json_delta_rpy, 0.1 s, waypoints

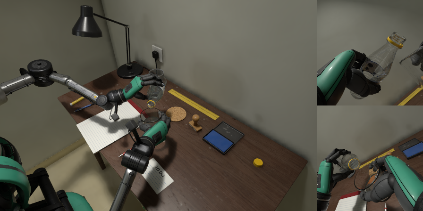R 587 -181 145, 33 89 -32, 94 -35 0, 68, tips 15 8 125, 21 91 126, 4 92 125, -13 92 121, -28 91 108. L 693 -105 181, 83 -38 -40, -34 22 -91, 51, tips 18 -11 125, 21 -76 125, 4 -79 125, -12 -78 121, -28 -88 110. Camera 295 -623 688, 45 59 -67, 75 -66 -8

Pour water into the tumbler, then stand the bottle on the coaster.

{"right": {"position": {"x": 0.0, "y": -0.7, "z": 0.3}, "grip": 0.56, "thumb": {"thumb_x": 2.8, "thumb_y": 28.1, "thumb_z": -3.8}, "index": {"index_x": 0.3, "index_y": -18.1, "index_z": 0.6}, "middle": {"middle_x": 0.3, "middle_y": -6.9, "middle_z": 0.4}, "ring": {"ring_x": 0.3, "ring_y": -3.9, "ring_z": 0.2}, "little": {"little_x": 0.1, "little_y": 0.9, "little_z": 0.0}}, "left": {"rotation": {"roll": 0.5, "pitch": -0.5, "yaw": 0.1}, "grip": 0.39, "thumb": {"thumb_x": 0.4, "thumb_y": -37.2, "thumb_z": -9.1}, "index": {"index_x": -0.6, "index_y": 19.6, "index_z": -4.2}, "middle": {"middle_x": 0.3, "middle_y": 11.2, "middle_z": -2.3}, "ring": {"ring_x": 0.4, "ring_y": 4.2, "ring_z": -0.7}, "little": {"little_x": -0.2, "little_y": -1.1, "little_z": 0.0}}}
